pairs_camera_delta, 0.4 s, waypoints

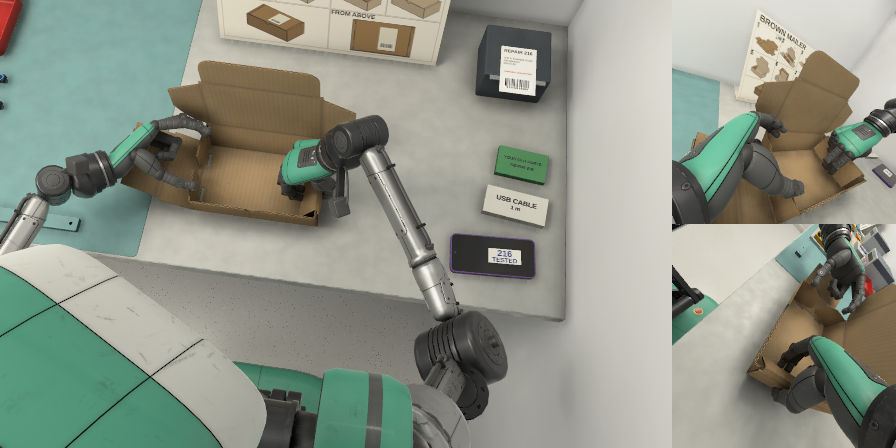R -41 -53 1083, 15 35 93, -98 -9 19, 28, tips 15 26 124, 23 69 125, 7 69 124, -10 43 57, -22 42 52. L -232 -111 1040, 90 26 36, -18 96 -22, 80, tips 15 1 124, 23 -94 125, 7 -94 126, -10 -40 66, -21 -39 60. Base. Camera 1829, 3 -34 -94

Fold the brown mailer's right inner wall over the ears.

R: position x=+0 y=+0 z=+1 rotation rx=-0.1 ry=+0.2 rz=-0.1 grip=-15 thumb thumb_x=+4 thumb_y=+33 thumb_z=-13 index index_x=-2 index_y=-17 index_z=-5 middle middle_x=-1 middle_y=-15 middle_z=-6 ring ring_x=+0 ring_y=+0 ring_z=+0 little little_x=+0 little_y=+0 little_z=+0 | L: position x=+1 y=+1 z=+8 rotation rx=-2.4 ry=+1.0 rz=-2.0 thumb thumb_x=+0 thumb_y=+0 thumb_z=+0 index index_x=+0 index_y=+0 index_z=+0 middle middle_x=+0 middle_y=+0 middle_z=+0 little little_x=+0 little_y=+0 little_z=+0 | base forward=+0 left=+0 turn_left=+0.0
